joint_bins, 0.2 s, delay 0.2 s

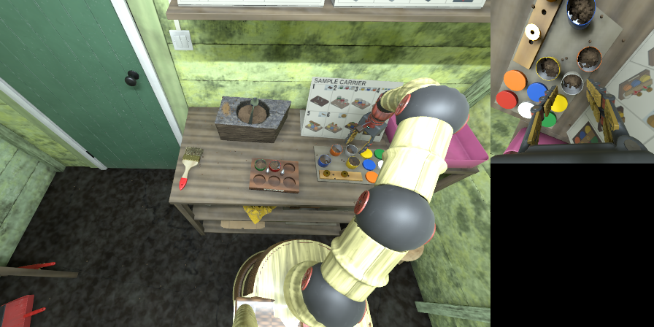R joints 28 38 27 66 0 48 29, 652 -328 883, 0 0 -100, 84 54 0, 64. Torso joints 244. Base. Head 2 60. Camera 46 189 1719, 50 2 -87, 3 -100 0

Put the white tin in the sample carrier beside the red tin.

128 131 129 127 128 124 128 125 128 128 128 128 128 128
